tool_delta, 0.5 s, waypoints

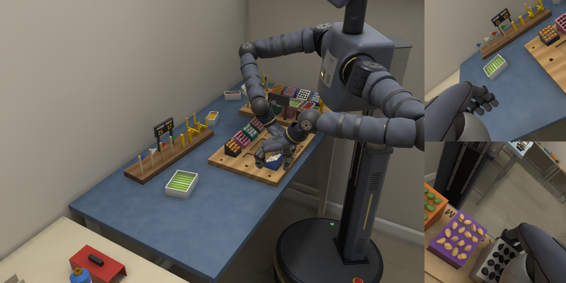R 264 926 1403, -1 100 0, 86 1 -51, 48, tips 15 14 124, 21 77 125, 4 77 125, -13 78 122, -28 74 110. L 180 761 1078, 0 100 0, 89 0 -45, 62, tips 15 -9 124, 21 -85 125, 5 -85 125, -12 -85 122, -28 -88 109. Base. Camera 976, -2 53 85, 100 3 0

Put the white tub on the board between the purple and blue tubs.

R500500506500500500505t500496500i500503500m500503500r500504500l500504500 L500500500t500500500i500500500m500500500r500500500l500500500 B500500500
